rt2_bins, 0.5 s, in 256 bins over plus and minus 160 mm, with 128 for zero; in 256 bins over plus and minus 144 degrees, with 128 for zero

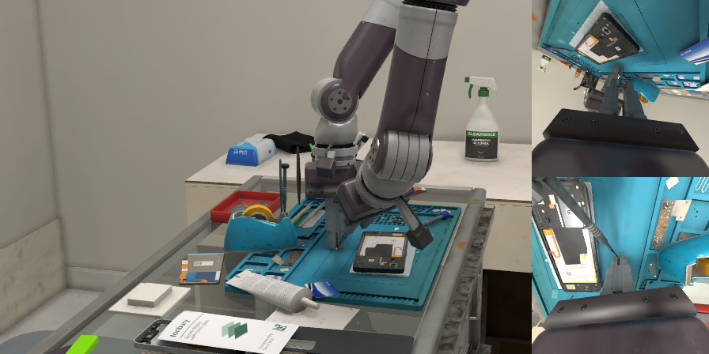R 470 126 16, -2 9 -100, 96 29 0, 2. L 416 216 82, 42 -66 -62, 74 65 -19, 14. Base. Camera 121 1414 486, 33 -91 -26, -94 -33 -3

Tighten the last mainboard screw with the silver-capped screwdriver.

0 128 128 128 128 128 128 239 129 127 127 128 128 128 255 128 128 128
